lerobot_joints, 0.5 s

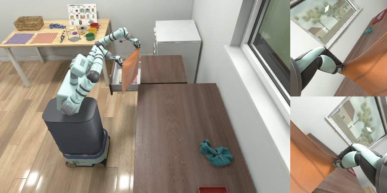R joints 153 17 -77 74 123 -138 148, 487 137 1166, 42 -12 -90, 87 -24 44, 0, tips 12 34 105, 17 43 106, 3 40 106. L joints 115 98 -67 78 137 -68 3, 611 403 1166, 39 -19 -90, -81 39 -44, 0, tips 12 -31 105, 14 -40 105, 3 -39 106. Torso joints 120. Base. Camera 753 -1268 2169, -4 72 -70, 100 3 -3
{"right_j1.pos": 153.0, "right_j2.pos": 16.6, "right_j3.pos": -77.5, "right_j4.pos": 74.0, "right_j5.pos": 123.0, "right_j6.pos": -137.8, "right_j7.pos": 147.7, "right_grip.pos": 0, "right_thumb_x.pos": 12.3, "right_thumb_y.pos": 34.4, "right_thumb_z.pos": 105.2, "right_index_x.pos": 17.0, "right_index_y.pos": 43.4, "right_index_z.pos": 105.8, "right_middle_x.pos": 2.6, "right_middle_y.pos": 39.6, "right_middle_z.pos": 105.6, "left_j1.pos": 115.0, "left_j2.pos": 98.1, "left_j3.pos": -66.8, "left_j4.pos": 78.2, "left_j5.pos": 137.5, "left_j6.pos": -68.4, "left_j7.pos": 3.4, "left_grip.pos": 0, "left_thumb_x.pos": 11.8, "left_thumb_y.pos": -31.3, "left_thumb_z.pos": 104.9, "left_index_x.pos": 14.5, "left_index_y.pos": -40.1, "left_index_z.pos": 104.5, "left_middle_x.pos": 2.8, "left_middle_y.pos": -39.5, "left_middle_z.pos": 105.9, "t1.pos": 120.3, "forward.pos": 0.0, "left.pos": 0.0, "turn_left.pos": 0.0}

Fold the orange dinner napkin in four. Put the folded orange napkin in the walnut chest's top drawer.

{"right_j1.pos": 152.9, "right_j2.pos": 16.8, "right_j3.pos": -77.5, "right_j4.pos": 74.2, "right_j5.pos": 123.1, "right_j6.pos": -137.8, "right_j7.pos": 147.8, "right_grip.pos": 0, "right_thumb_x.pos": 13.7, "right_thumb_y.pos": 51.2, "right_thumb_z.pos": 98.8, "right_index_x.pos": 16.4, "right_index_y.pos": 32.2, "right_index_z.pos": 102.0, "right_middle_x.pos": 3.8, "right_middle_y.pos": 33.6, "right_middle_z.pos": 102.3, "left_j1.pos": 115.2, "left_j2.pos": 98.0, "left_j3.pos": -66.8, "left_j4.pos": 78.4, "left_j5.pos": 137.3, "left_j6.pos": -68.5, "left_j7.pos": 3.8, "left_grip.pos": 0, "left_thumb_x.pos": 14.0, "left_thumb_y.pos": -47.4, "left_thumb_z.pos": 99.2, "left_index_x.pos": 16.0, "left_index_y.pos": -30.6, "left_index_z.pos": 101.4, "left_middle_x.pos": 3.9, "left_middle_y.pos": -33.2, "left_middle_z.pos": 102.3, "t1.pos": 120.2, "forward.pos": 52.2, "left.pos": 8.3, "turn_left.pos": -11.0}
